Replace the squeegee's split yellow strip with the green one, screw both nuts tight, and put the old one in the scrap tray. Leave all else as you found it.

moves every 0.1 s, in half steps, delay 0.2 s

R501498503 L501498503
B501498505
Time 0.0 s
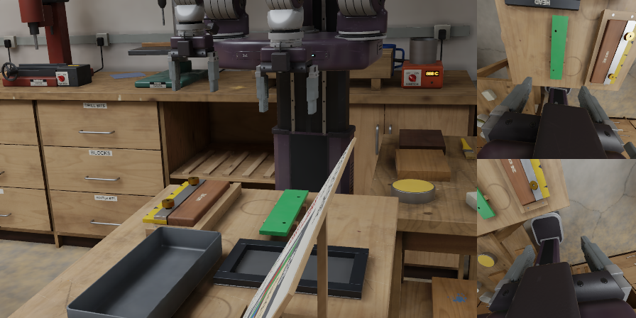C516 R470560608500600500408500540094e480440638 L522563546500600500409500540094e547453585

B503492517
B505484534
B508477549
B511471561
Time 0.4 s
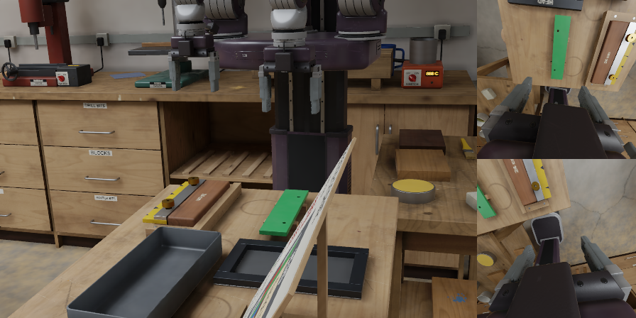C516 R470560606500600500407500537094e479440637 L524563546500600500407500538094e547453585

B512468568
B513467570
B513469569
B511472561
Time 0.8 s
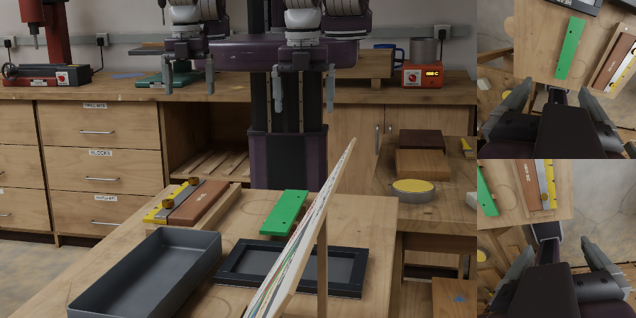C516 R468560595500600500402500519094e472440628 L532563545500600500402500520094e548453587

B508477549
B505484534
B503493517
hold
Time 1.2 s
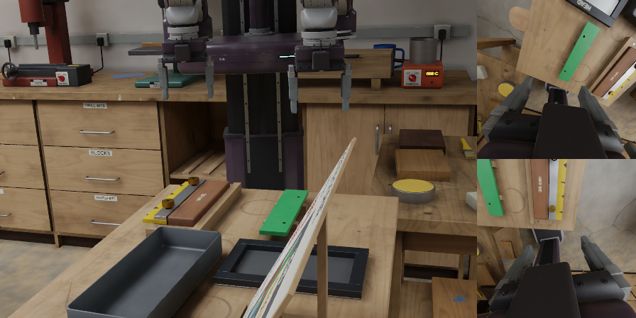C516 R468560584500600500400500503094e467440617 L539563545500600500400500504094e549453590

hold
hold
hold
R497500501
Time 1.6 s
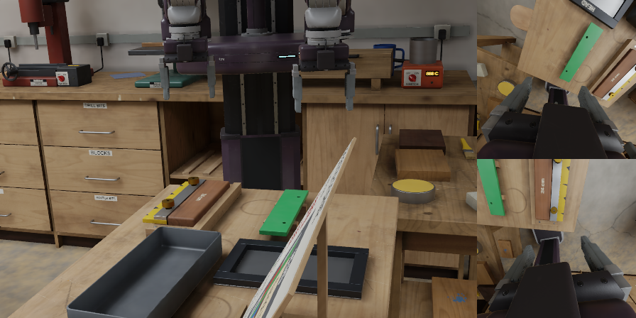C516 R469560583500600500400500501094e467440615 L541563546500600500400500502094e549453591

hold
hold
hold
R498512486500528500495
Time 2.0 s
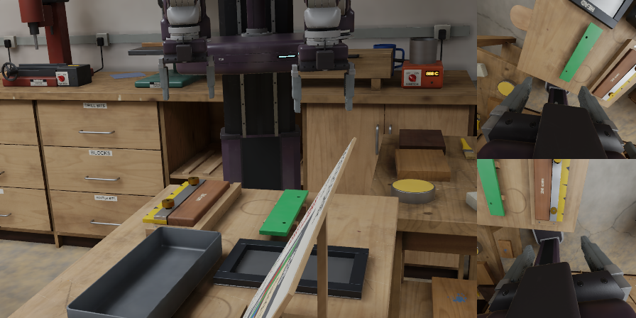C516 R469560583500600500400500501094e467440615 L540563546500600500400500502094e549453591

R492528468500560500487
R487542450500586500500
R485548441500602500493
R486550439499610502500
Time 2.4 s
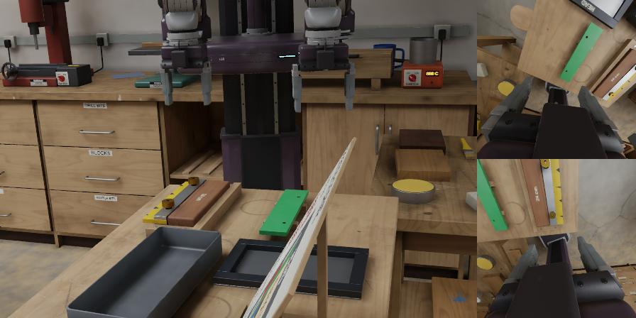C516 R468564579500600500404500529081e466443610 L541563546500600500400500502094e549453591

R485550441499610502492
R485550441497610501500
R486552439497610501492
R486552439497610501500
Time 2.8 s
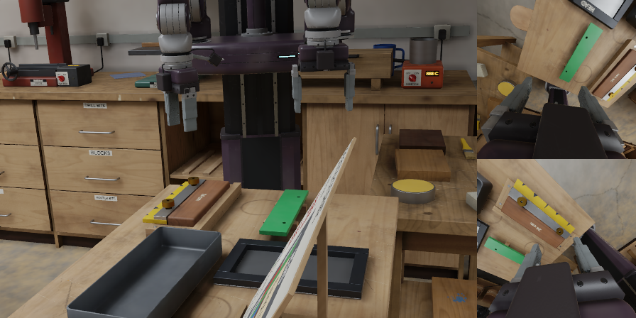C516 R465575566500600501452499588066e465453596 L540563546500600500400500502094e549453591

R484552438497610501492
R485550436497612501500
R485550436497612501493
R485550441499606502500
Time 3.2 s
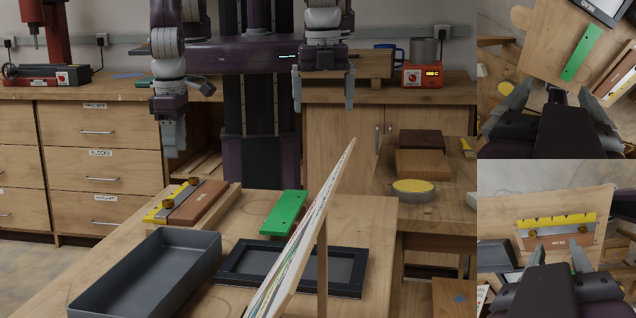C516 R461586552500600501530499595050e463465585 L540563546500600500400500502094e549453591

R486548443499602502497
R489538456497582501500
R494524469497556503500
R497510483497530503500
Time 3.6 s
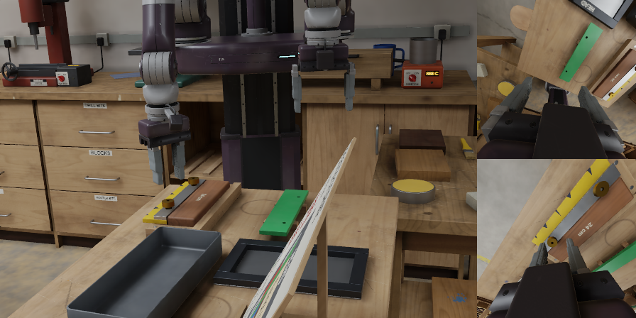C516 R459596540501600502587499549040e461478577 L540563546500600500400500502094e549453591

hold
hold
hold
hold
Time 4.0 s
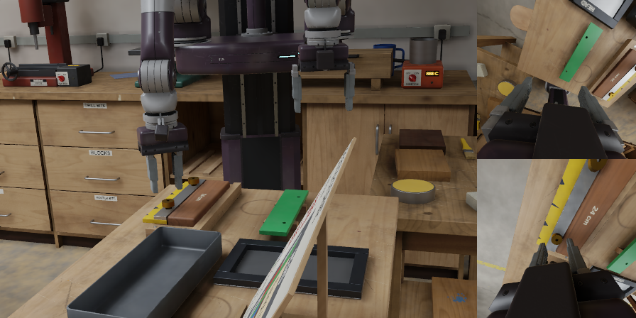C516 R458599537500600500595500532040e460483575 L540563546500600500400500502094e549453591

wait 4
R500498504
R500496504
hold
hold
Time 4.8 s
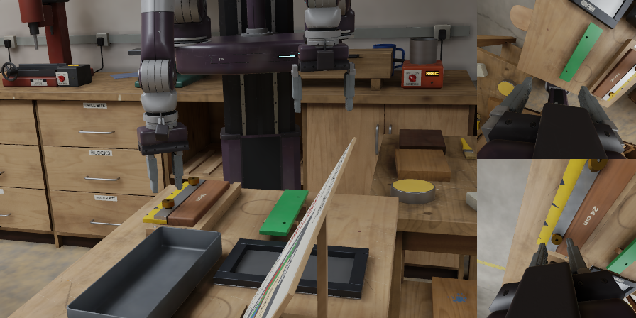C516 R458599537500600500595500532040e460483575 L540563546500600500400500502094e549453591

hold
R503516503500514500495
R502532505501526498500
R500536504501522498500
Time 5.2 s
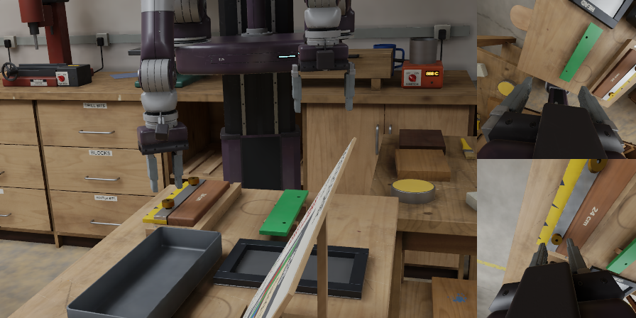C516 R458599537500600500595500531040e460482575 L540563546500600500400500502094e549453591

R499530502
R501524503
R501516503
hold
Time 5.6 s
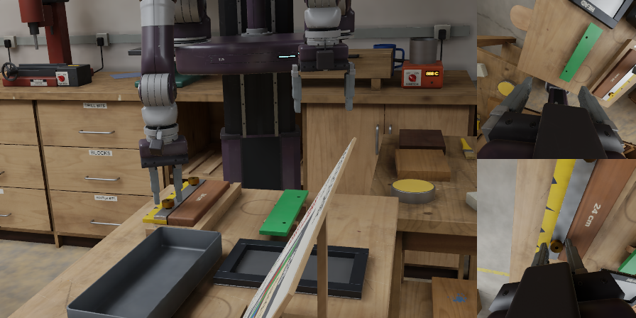C516 R458606537501600501598499520035e460488573 L540563546500600500400500502094e549453591

hold
R501498503499500502481
hold
hold
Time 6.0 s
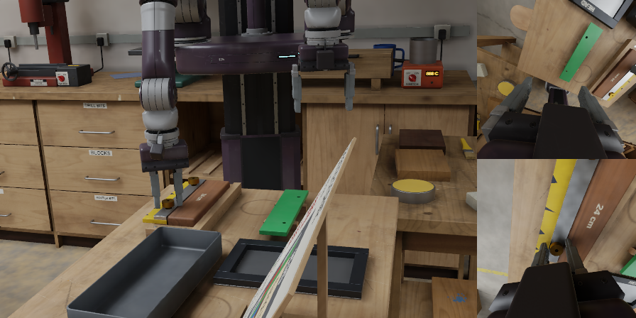C516 R458608537500600500598500520035e460490573 L540563546500600500400500502094e549453591

hold
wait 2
R501498503500454500500
R501498503499408497500
R501498503499388497500
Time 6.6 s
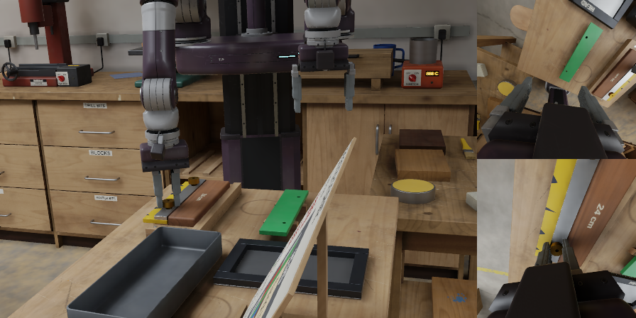C516 R458608537500600500598500520025e460490573 L540563546500600500400500502094e549453591

R501498503501386498500
R503498503500388500500
R503498503501386498500
R503498503501386498500
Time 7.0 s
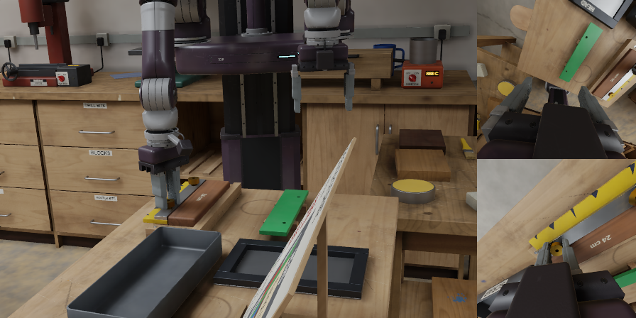C516 R458608537500600500560500580025e460490573 L540563546500600500400500502094e549453591

R503498503501386498500
R502498505500388500500
R504498506500386500500
R504498506501384498500
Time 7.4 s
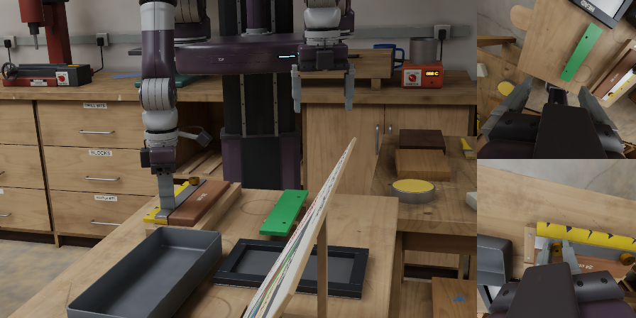C516 R458608537500600500482500598025e460490573 L540563546500600500400500502094e549453591

R503500508501386498500
R503500508501386498500
R500500509503388499500
R500500509502388501500
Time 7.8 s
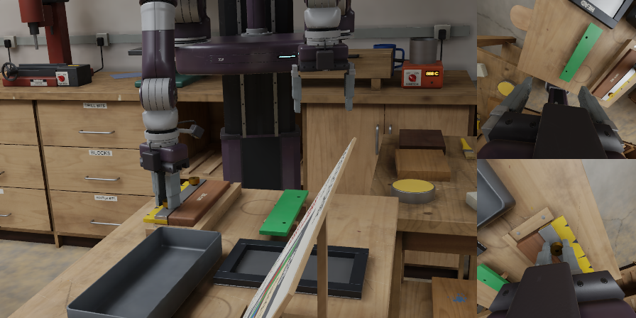C516 R458608536500600499415500552025e460490573 L540563545500600500400500502094e549452591

R500500509502386501500
R500500509503386499500
R500500509503386499500
R499500508500386500500
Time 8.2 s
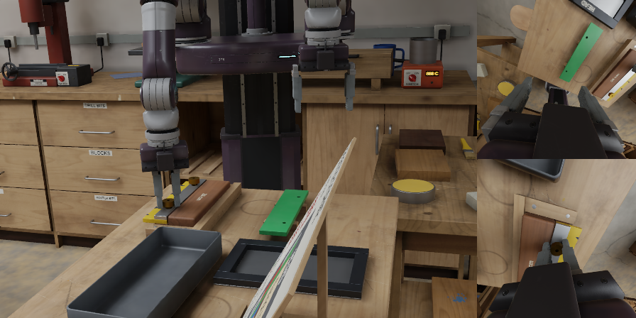C516 R458608536500600499404500474025e460490573 L541563546500600500400500502094e549452591

R499500508500384500500
R499500506502386501500
R498500505502388501500
R498500505500388500500
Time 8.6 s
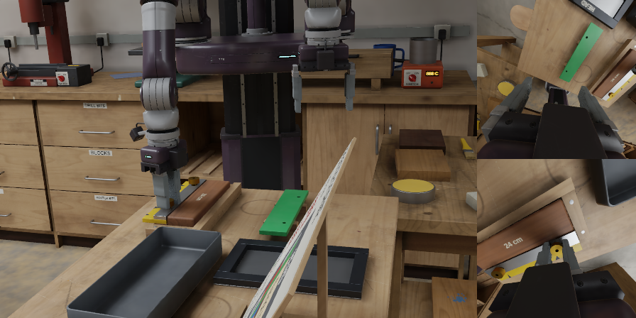C516 R458608537500600499455500411025e460490573 L541563546500600500400500502094e549453591

R498500505501386498500
R498500504500386500500
R498500504500386500500
R499500502500386500500
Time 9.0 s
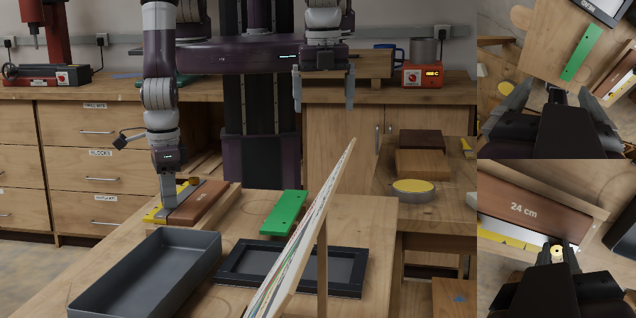C516 R458608537500600500525500403025e460490573 L541563546500600500400500502094e549453591

R499500502500394500510
R500500500500432500500
R500500500
hold
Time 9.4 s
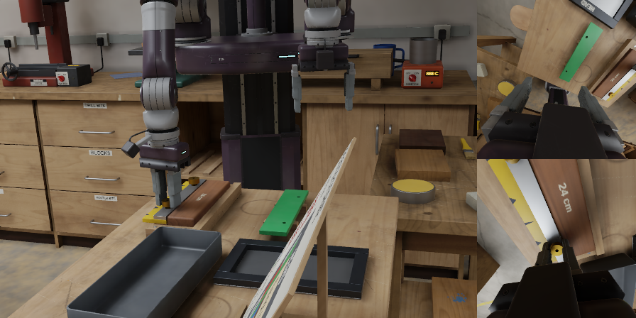C516 R458608538500600500592500460033e460490573 L540563546500600500400500502094e549453591

hold
hold
R499498502500546500500
R499498502500592500500
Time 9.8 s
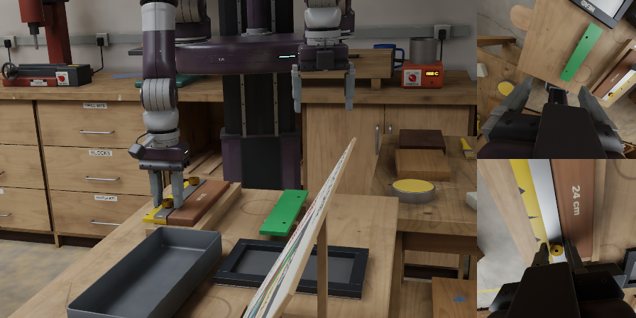C516 R458608537500600500596500471035e460491573 L540563546500600500400500502094e549453591

R502498501500614500500
R501498503499614502500
R501498503499614502500
R501498503500616500500
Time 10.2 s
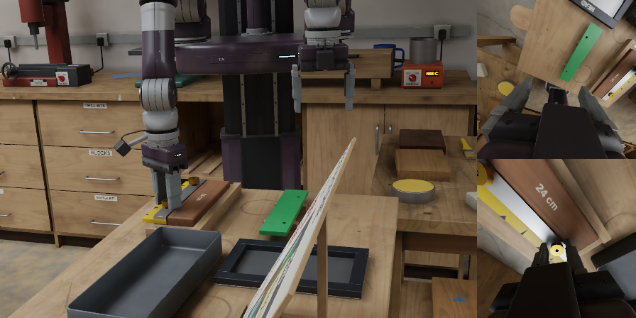C516 R458608537501600500560500420035e460491573 L540563546500600500400500502094e549453591

R502498501500616500500
R499498502502612501500
R499498502502614501500
R499498502500614500500
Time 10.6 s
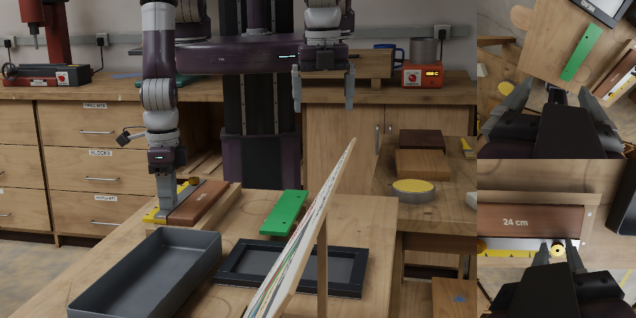C516 R458608537500600500481500402035e460490573 L540563546500600500400500502094e549453591

R501498503499614502500
R501498503500616500500
R502498501500614500500
R502498501500614500500
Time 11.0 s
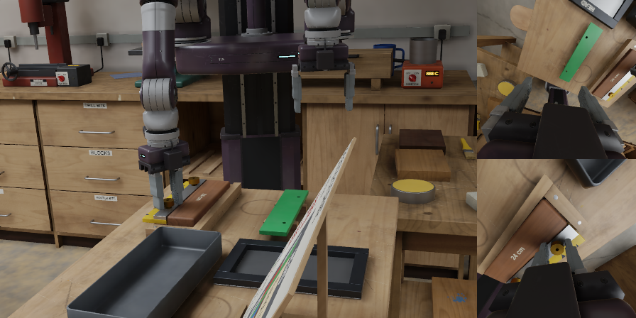C516 R458608537500600500415500448035e460491573 L540563546500600500400500502094e549453591

R501498503500614500500
R501498503500614500500
R499498502502614501500
R499498502502614501500
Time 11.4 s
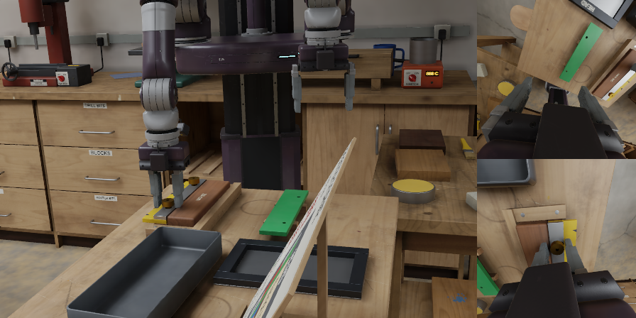C516 R458608537500600500404500528035e460491573 L540563546500600500400500502094e549453591

R499498502499614502500
R501498503499612502500
R501498503500612500500
R502498501500614500500
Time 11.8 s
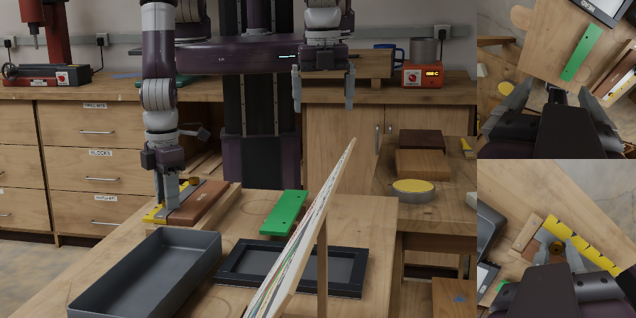C516 R458608537500600500456500590035e460491573 L540563546500600500400500502094e549453591

R501498503499616502500
R501498503499616502500
R501498503500614500500
R500498500500608500481
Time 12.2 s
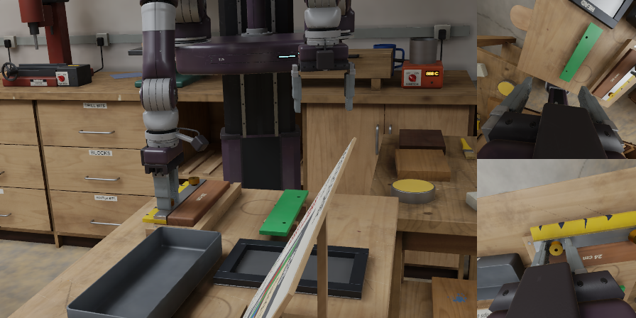C516 R458608537500600500536500593035e460491573 L540563546500600500400500502094e549453591

R500498500499568502500
R500496500499526502500
hold
hold
